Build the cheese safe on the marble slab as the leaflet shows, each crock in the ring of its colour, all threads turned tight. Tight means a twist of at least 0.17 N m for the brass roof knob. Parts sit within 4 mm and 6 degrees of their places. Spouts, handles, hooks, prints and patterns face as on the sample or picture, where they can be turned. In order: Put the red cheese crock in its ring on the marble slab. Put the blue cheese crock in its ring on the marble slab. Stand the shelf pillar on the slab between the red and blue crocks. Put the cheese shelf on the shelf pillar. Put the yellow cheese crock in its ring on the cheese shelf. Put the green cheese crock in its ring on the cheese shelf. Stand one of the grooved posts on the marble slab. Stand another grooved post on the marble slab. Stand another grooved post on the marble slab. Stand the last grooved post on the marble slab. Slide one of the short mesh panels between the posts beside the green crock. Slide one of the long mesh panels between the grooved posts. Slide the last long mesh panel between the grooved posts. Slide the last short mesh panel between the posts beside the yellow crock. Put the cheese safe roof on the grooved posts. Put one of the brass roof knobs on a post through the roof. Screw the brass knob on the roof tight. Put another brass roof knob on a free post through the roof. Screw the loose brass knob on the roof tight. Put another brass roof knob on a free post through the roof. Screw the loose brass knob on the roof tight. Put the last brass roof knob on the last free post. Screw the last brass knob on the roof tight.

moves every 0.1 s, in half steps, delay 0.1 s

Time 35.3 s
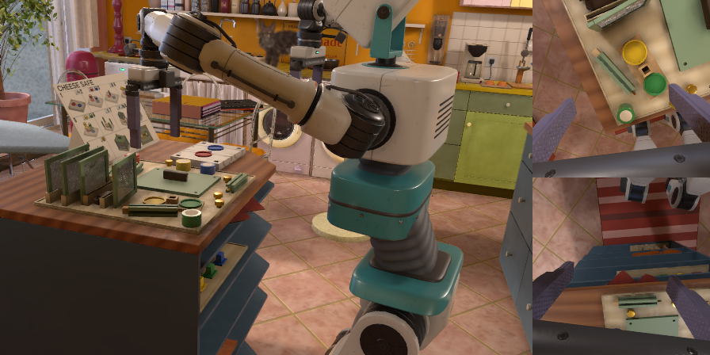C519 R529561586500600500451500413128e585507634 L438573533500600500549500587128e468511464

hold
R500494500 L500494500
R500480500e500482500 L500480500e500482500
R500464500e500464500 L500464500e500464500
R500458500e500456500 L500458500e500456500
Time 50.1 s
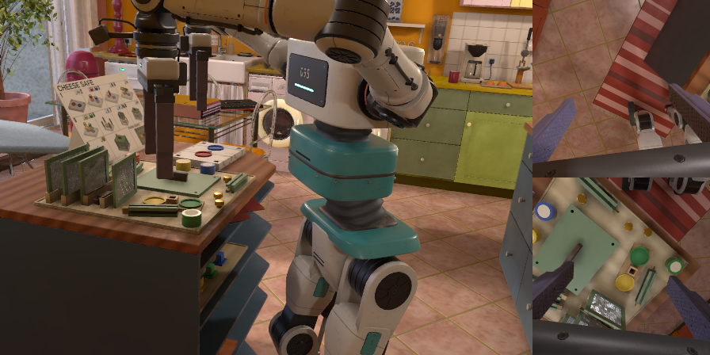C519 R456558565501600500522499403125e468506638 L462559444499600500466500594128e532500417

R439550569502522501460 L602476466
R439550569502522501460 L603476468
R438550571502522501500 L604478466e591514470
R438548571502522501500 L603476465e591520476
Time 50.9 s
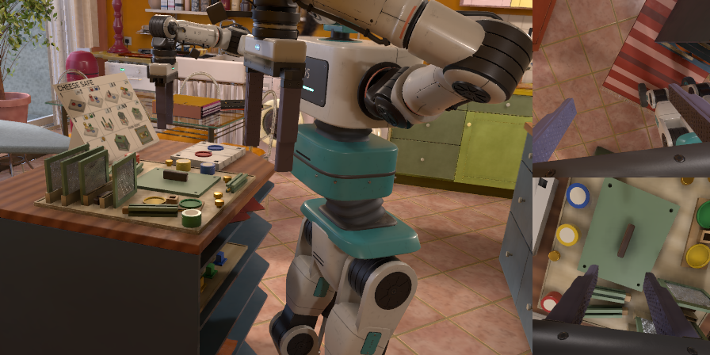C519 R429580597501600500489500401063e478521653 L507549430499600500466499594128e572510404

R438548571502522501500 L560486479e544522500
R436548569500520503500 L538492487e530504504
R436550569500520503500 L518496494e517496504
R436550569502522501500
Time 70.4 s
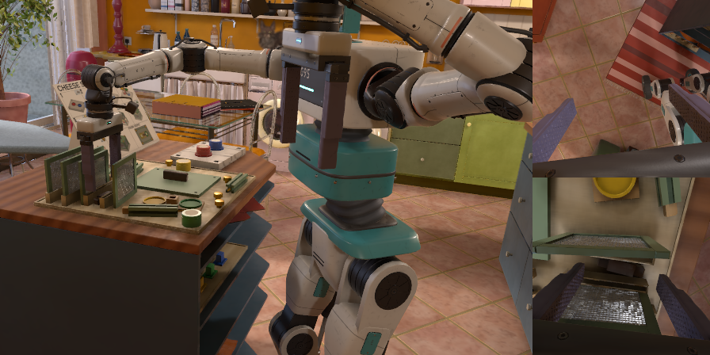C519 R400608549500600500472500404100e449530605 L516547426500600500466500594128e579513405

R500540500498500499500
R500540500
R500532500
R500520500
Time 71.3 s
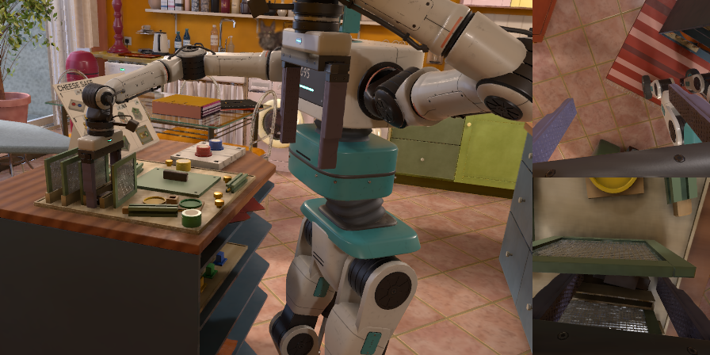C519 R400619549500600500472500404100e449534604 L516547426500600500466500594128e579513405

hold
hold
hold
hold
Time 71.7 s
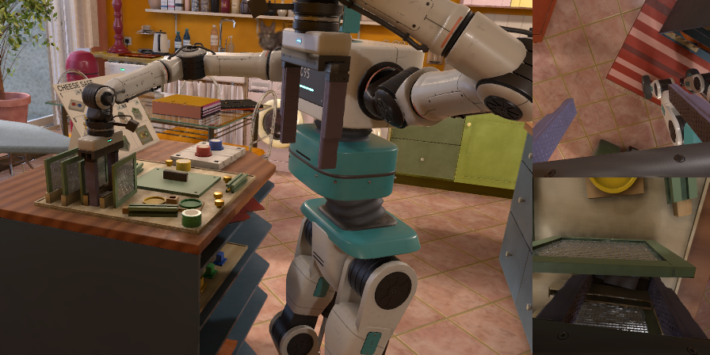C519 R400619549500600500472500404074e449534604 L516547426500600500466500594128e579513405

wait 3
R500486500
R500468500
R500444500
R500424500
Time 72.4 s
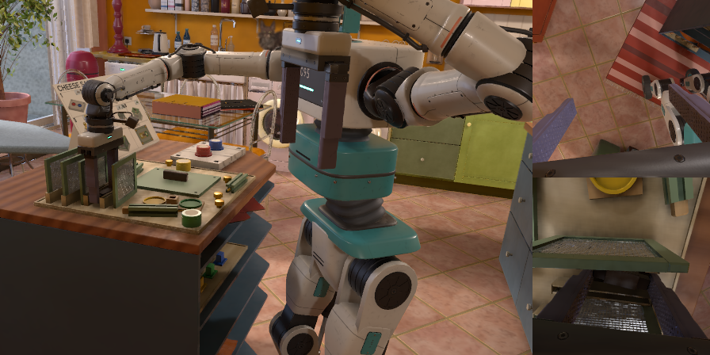C519 R400614549500600500472500404074e449531605 L516547426500600500466500594128e579513405

R500406500
R502398501
R502394501
R503400503500502500500
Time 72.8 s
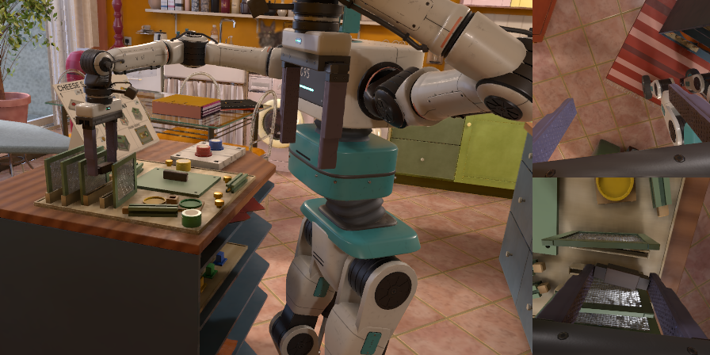C519 R400592549500600499472499404074e450521607 L516547426500600500466500594128e579513405

R510420510500508500500
R518444522501514498500e512468523
R532474534501522498500
R543502545500530500500
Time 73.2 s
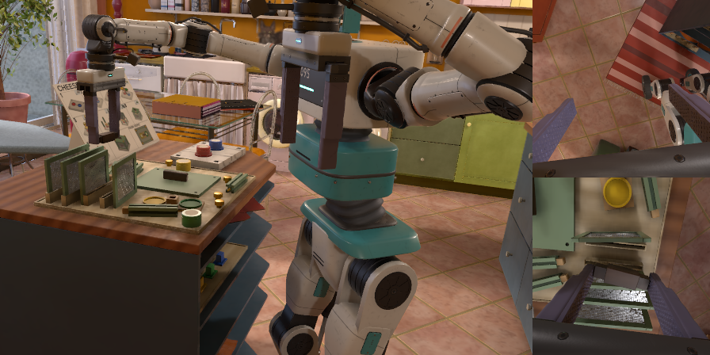C519 R403577553500600500464499407074e452515612 L516547426500600500466500594128e579513405

R550518553500534500500
R553522555500536497500
R553524555500536497500
R553526555501536498500
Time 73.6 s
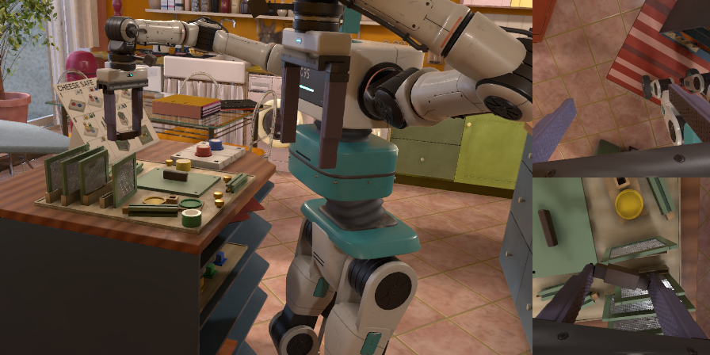C519 R413580563499600499443499418074e457516625 L516546427500600500466500594128e579513405

R553524555501536498500
R551524554501536498500
R551524554500536500500
R553524555498536499500
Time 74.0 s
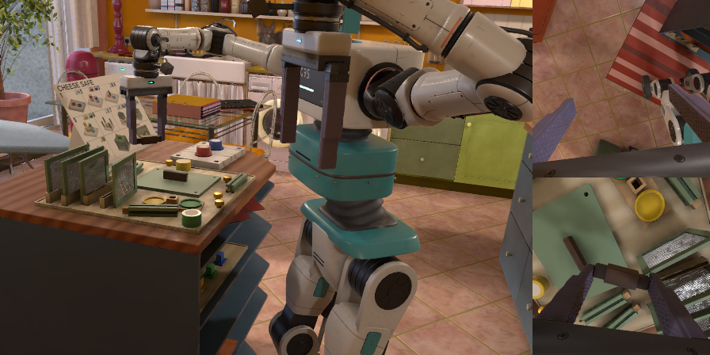C519 R425585575499600500423500436074e465520639 L516547427500600500466500594128e579513405

R553524555500536497500
R553524555501536498500
R551524554501536498500
R553524555501536498500
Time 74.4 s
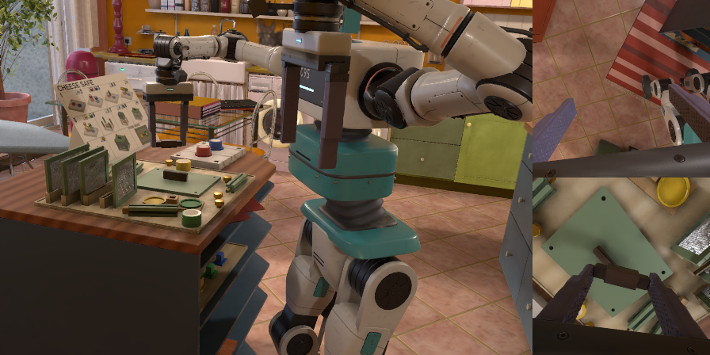C519 R438591589499600500407499464074e480526655 L516547426500600500466500594128e579513405

R552524557501536498500
R553524555500536500500
R553524555500536500500
R551524554501536498500
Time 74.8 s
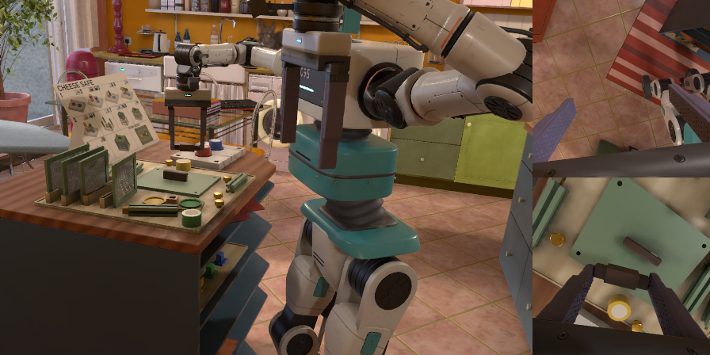C519 R450597601499600500400499491074e496532664 L516547426500600500466500594128e579513405

R550526553501534498500e581532524
R548530552501532498500e581530521
R537540540498526499500e565520511
R527550530501520498500e548514508
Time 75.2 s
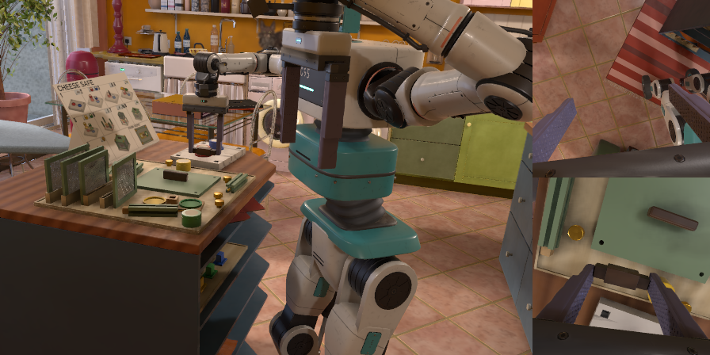C519 R461603613500600500401500517074e513538669 L516547427500600500466500594128e579513405

R516556515500510500500e526502503
R506554505500504500500e506494502
R503544503e497496500
R502530501e500502500
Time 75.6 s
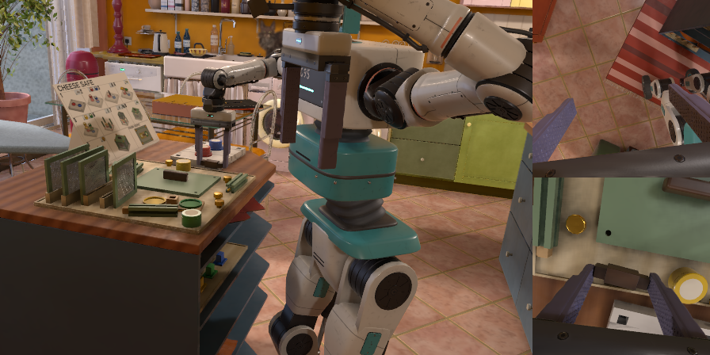C519 R464615616500600500403500524074e516538669 L516547426500600500466500594128e579513405

R499516502
R499508502
R500504500
hold
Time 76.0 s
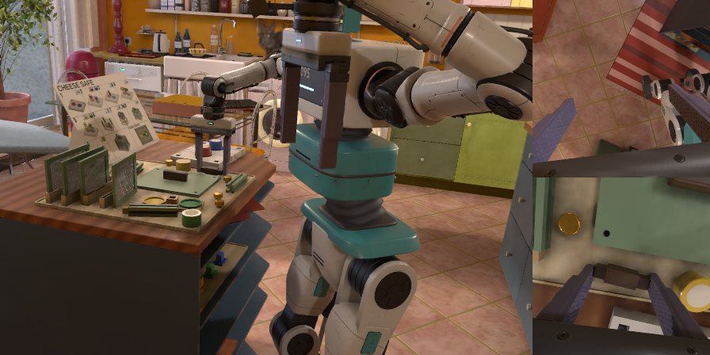C519 R464619616500600500403500524074e516538669 L516547427500600500466500594128e580513404

hold
R500502500500500500513
hold
hold
hold
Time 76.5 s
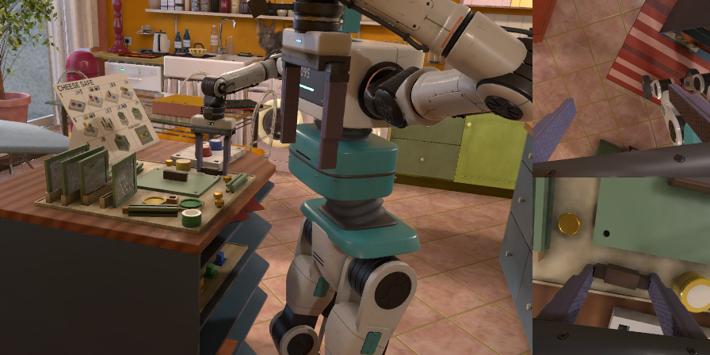C519 R464619616500600500403500524087e516538669 L516547426500600500466500594128e580513404

hold
hold
R500494500
R500484500
R500472500501502498500
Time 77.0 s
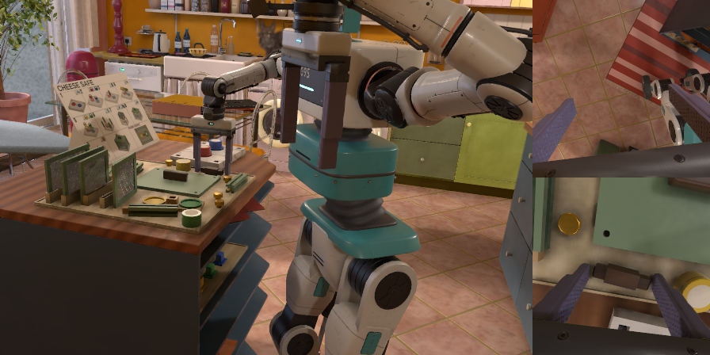C519 R464618616500600500403500524087e516538669 L516547426500600500466500594128e580513404

R500466500503506497500
R500468500502514494500
R499476502503522490500
R497486503506526487460
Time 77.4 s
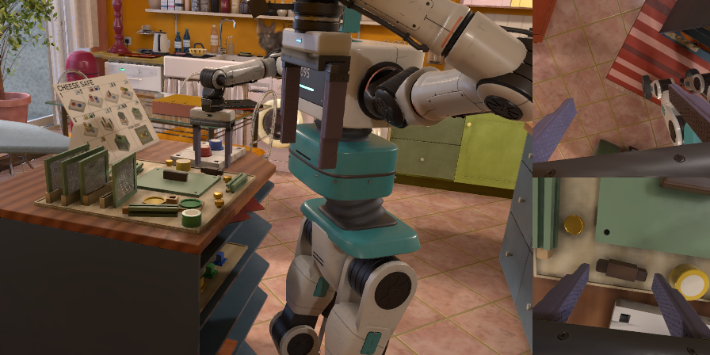C519 R464612616502600501405502530087e515538669 L516547426500600500466500594128e580513404

R497494503510528485460
R497498503510530485460
R499498502507532485460
R500498503507532485473
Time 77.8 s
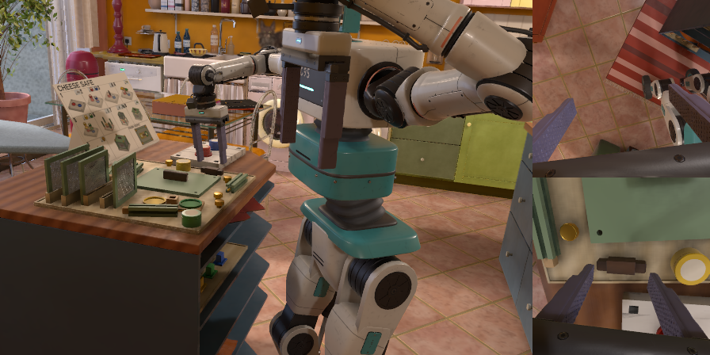C519 R464610617516599505416511553053e504535667 L516547426500600500466500594128e579513405

R500498503510530485500
R499498502510530485500
R499498502507530485500
R499496502507530485500
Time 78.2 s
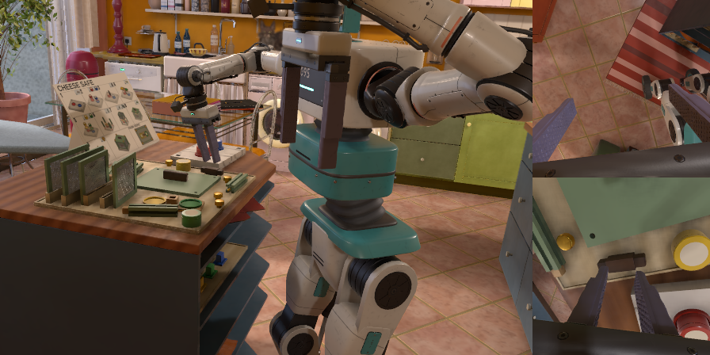C519 R463609617529596506432516572037e497533664 L516547426500600500466500594128e580513404

R499496502507530485500
R498498499508530486500
R498498499508530486500
R499496502507530485500
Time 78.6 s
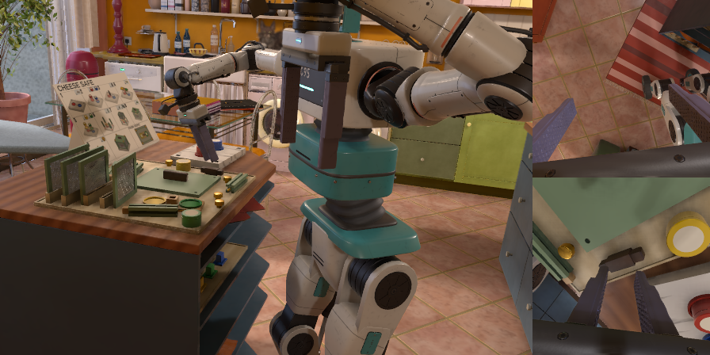C519 R463608617541591503453518587037e492532662 L516547426500600500466500594128e580513404

R499496502507532485500
R498496499510532485500
R497496497510530485500
R498498499507530485500
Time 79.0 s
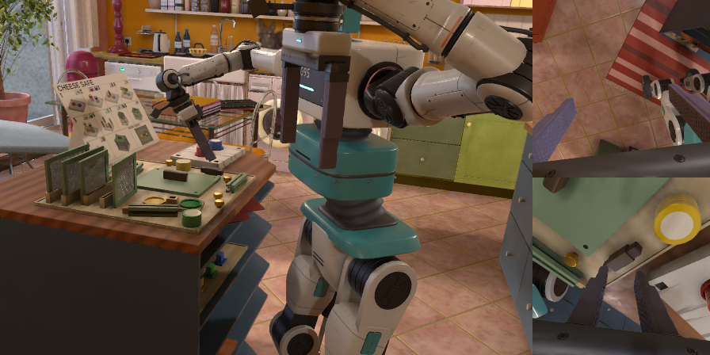C519 R463607617550586498475517595037e489531661 L516547427500600500466500594128e580513404

R498496499507530485500
R497496500508530486500
R497496497508530486500
R497496497507530485500
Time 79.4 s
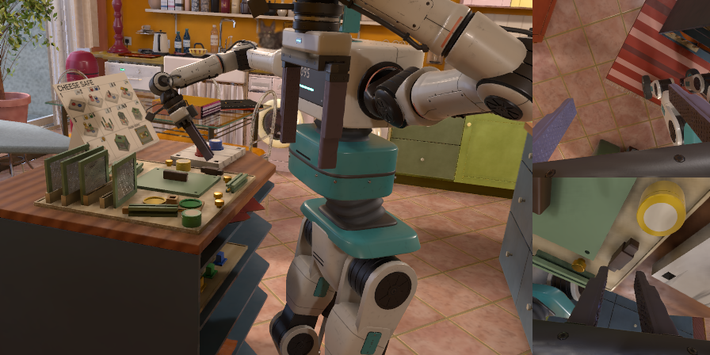C519 R462607617560580489503511599037e485532659 L516547426500600500466500594128e580513404

R496496499507530485500
R496498499507530485500
R497498497508526486500
R497496497506520489500
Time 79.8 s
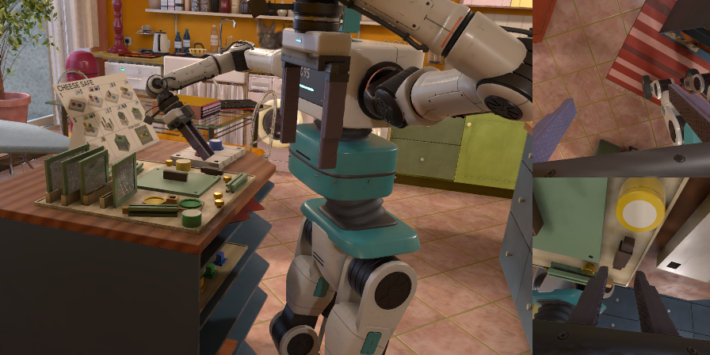C519 R461606617565573479527504596037e483532657 L516547427500600500466500594128e580513404

R498498499503514493500
R500500500503508497500
hold
hold
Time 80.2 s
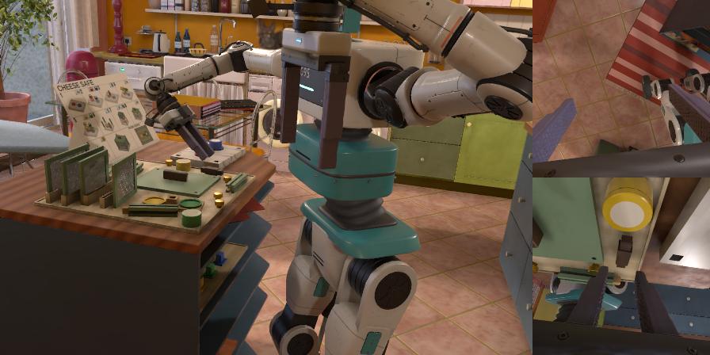C519 R461605616566571475536500593037e483532657 L516547427500600500466500594128e580513404

R500504500500500500500
R500510500
R500522500e493498497
R500532500500502500500e488500496
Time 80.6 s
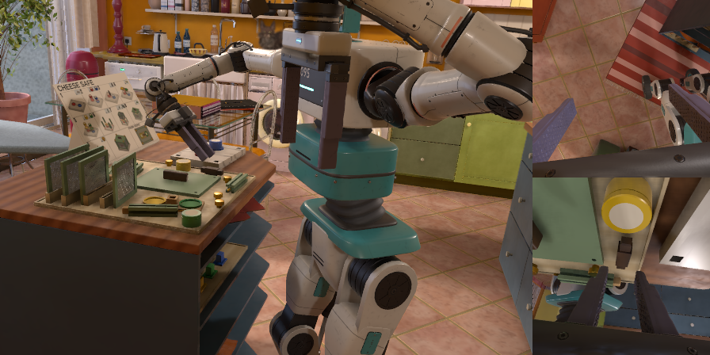C519 R461607616566571475536500593037e482532657 L516547426500600500466500594128e580513404

R498536499e488502493
R500536500
R500526500
R500516500
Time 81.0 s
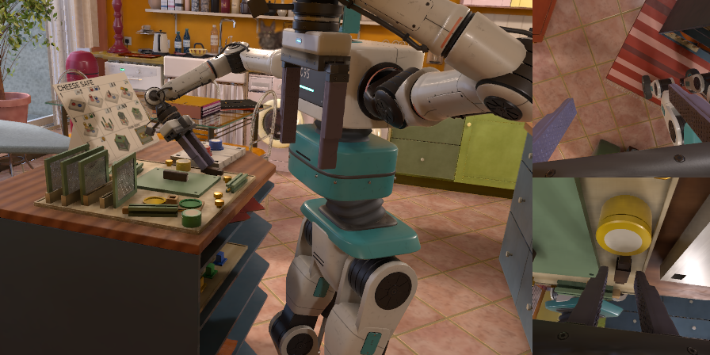C519 R461615616566570474537500593037e480533655 L516547426500600500466500594128e579513405

R500506500
hold
R500500500500500500474
hold
hold
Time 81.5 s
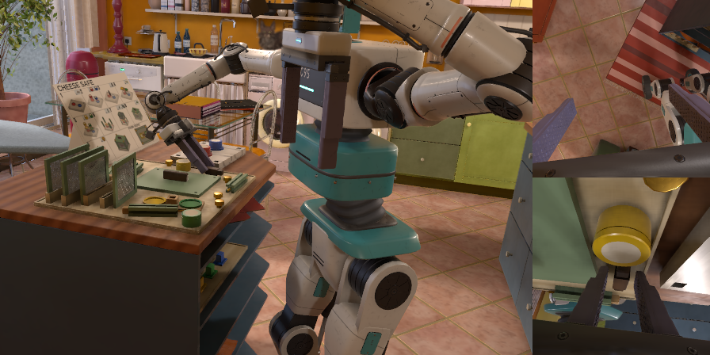C519 R461616616566571474537500593037e480533655 L516547426500600500466500594128e579513405

hold
hold
hold
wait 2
R500488500
